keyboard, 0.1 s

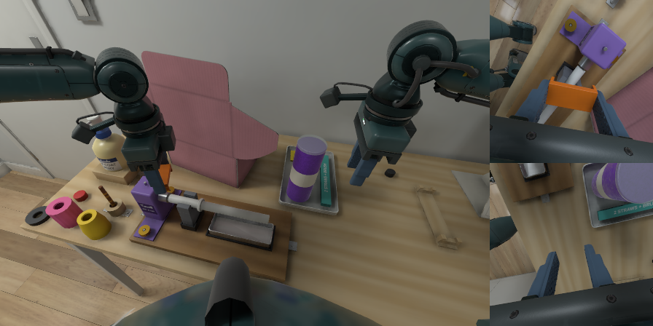R 213 292 277, 0 100 -1, 24 1 97, 37. L -174 326 295, -1 100 -1, -14 0 99, 58. Base. Head -3 44. Camera 531, 0 70 72, 100 0 0

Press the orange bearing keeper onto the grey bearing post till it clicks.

L> d18 f11 e6 x10
